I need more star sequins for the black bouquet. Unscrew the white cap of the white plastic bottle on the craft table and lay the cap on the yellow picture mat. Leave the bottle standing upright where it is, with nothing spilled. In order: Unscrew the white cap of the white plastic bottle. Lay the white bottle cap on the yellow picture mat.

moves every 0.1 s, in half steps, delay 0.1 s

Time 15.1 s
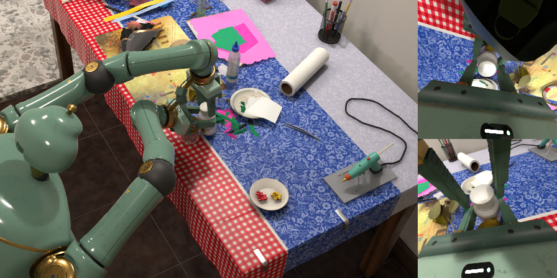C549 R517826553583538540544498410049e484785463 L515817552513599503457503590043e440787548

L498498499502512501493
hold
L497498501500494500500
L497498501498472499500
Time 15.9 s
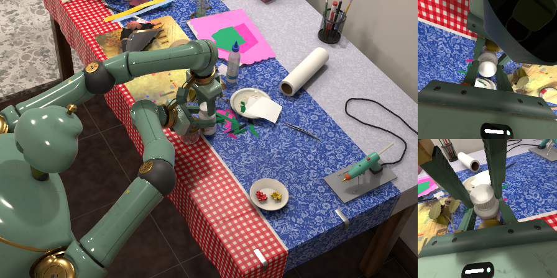C549 R517826553583538540544498410049e484785463 L515816552514599504426508567037e439785548

L498496499486388497500
L498496499489406496500
L498496499490428497500
L498492499495462497500
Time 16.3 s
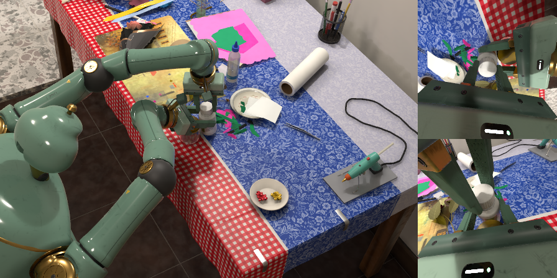C549 R517826553583538540544498410049e484785463 L515816552513599504401513502037e438783547

L498486499498488499500
L497482498500498500500
L497484498
L497490498
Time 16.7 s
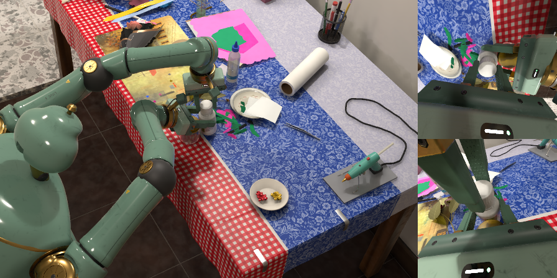C549 R517826553584538540544498410049e484785463 L515814552513599503402514485037e438781545

hold
hold
L498488499500502500500
L493476501500504500500
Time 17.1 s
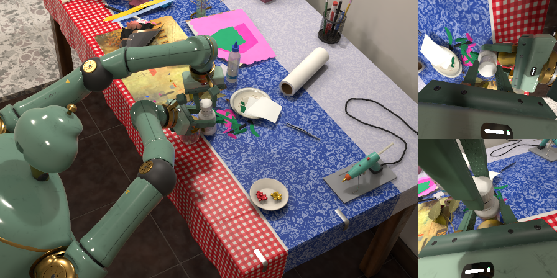C549 R517826553583538540544498410049e484785463 L515813552513599504402514485037e438781545

L482464511501506503500
L470460525501510503500
R500502500498500503500 L455472543498512503500
R502506501497500510500e501502503 L441488561498514503500e456502569
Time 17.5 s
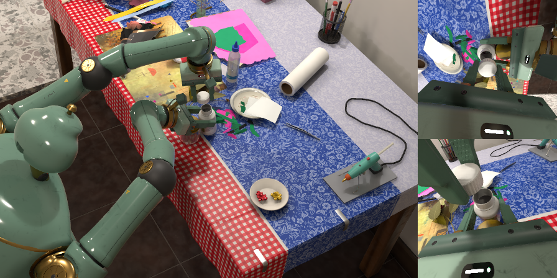C549 R517826553583538540544498410049e484785463 L510806555512599503401512491037e435778548

R502508501495500513500 L435502571499514506500
R503506499495500513500 L432510572499516506500
R504504497498500512500 L432516572499516506500
R503504499499500511531 L434522573500516504500
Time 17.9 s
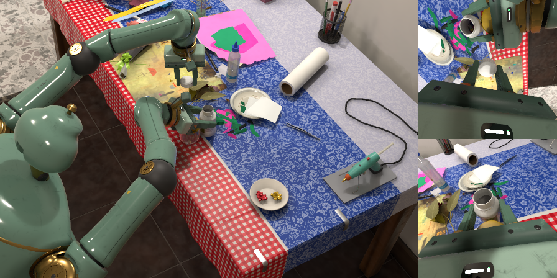C549 R518828554579547538544499410049e485786462 L496807571509600501400509503037e423780564

L435528571500516504500
L435534571499516506500
L439540567499516506500
L443548564500516504500
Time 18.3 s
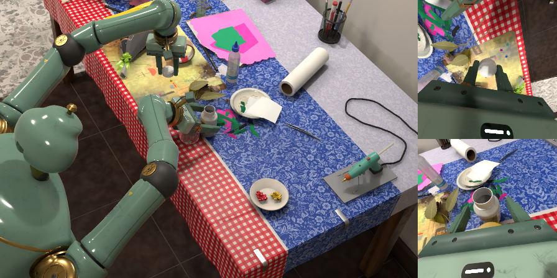C549 R519828554578550538544501410080e485786462 L484812585506600500401506513037e414785573

R493494496 L450554557502514505500
R483488493500498500500 L456558546502514505500
R471480486500496500500 L465560533500512504500
R463470479500494500500e508474477 L476560523501510503500
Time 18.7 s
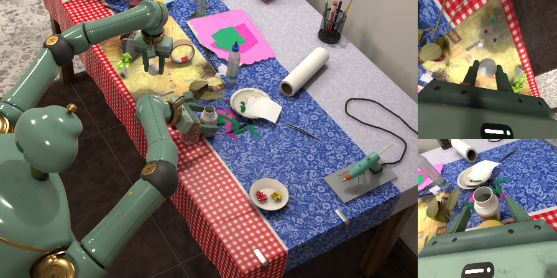C549 R516827553577550539545501411080e485783461 L472826599502600500403502526037e404795582

R466460471500490500500 L485554514501510503500e484540512
R473450462500490500500 L492544507501508503500
R485446457500490500500 L496534503
R495442456500490500500 L497518501500502500500
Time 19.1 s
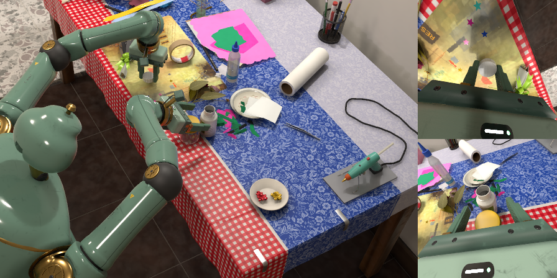C549 R510818546574550545551501414080e489775452 L470838602500600500405500532037e402802584

R500454463499492502500 L498508499501502498500
R502470476 L498508499
R501486489498498499500
R499492497
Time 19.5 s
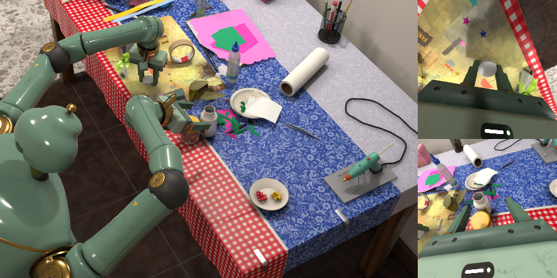C549 R509810539572551548555501417080e492771445 L470840602501600500406500533037e401803585

R498498499500500500500
hold
L500500500499500502521
hold
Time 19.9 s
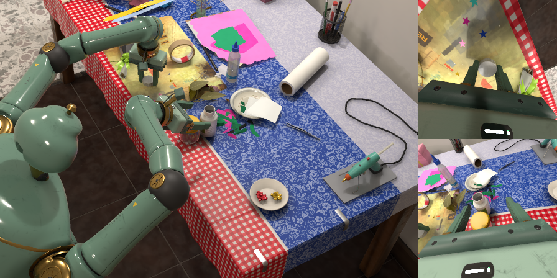C549 R509809539572550548556500417080e492771444 L470840602500600500405500533052e401803584

hold
hold
L499498497
L499484497
L499466497
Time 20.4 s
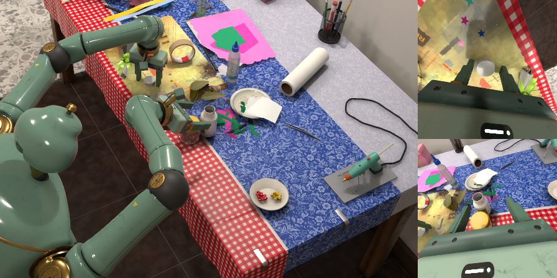C549 R509810539572551548556500417080e492771444 L470840602500600500405500533058e402802584

L498440499
L500424500
L500416500
L498416499
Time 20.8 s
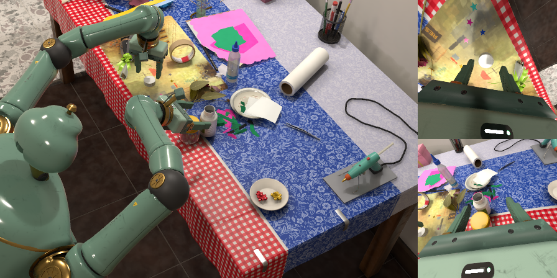C549 R509809539572550548556500417080e491771444 L470827602500600500406500533058e405793581

L498428499
L498448499
L500472500
hold
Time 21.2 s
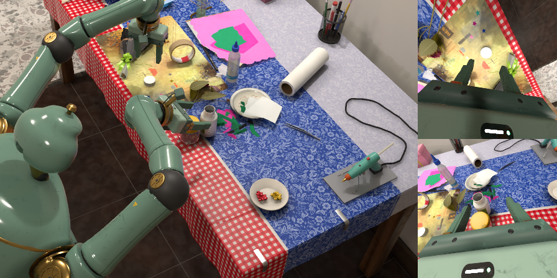C549 R509809539572550548556500417080e491771445 L470813602500600500406500533058e407786578

L498498499
hold
hold
hold
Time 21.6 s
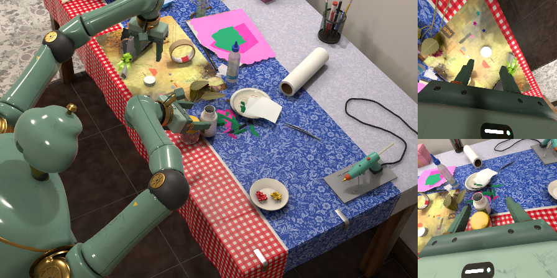C549 R509809539572550548556500417080e491771444 L470813602500600500406500533058e407786578

hold
hold
hold
hold
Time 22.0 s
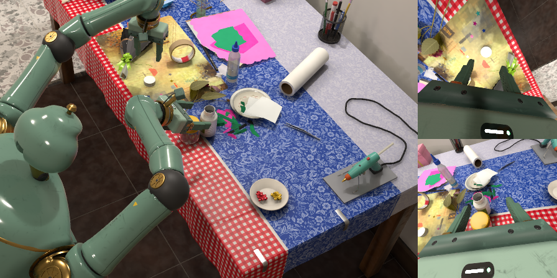C549 R509809539572550548556500417080e491771444 L470813602500600500406500533058e407786578

done
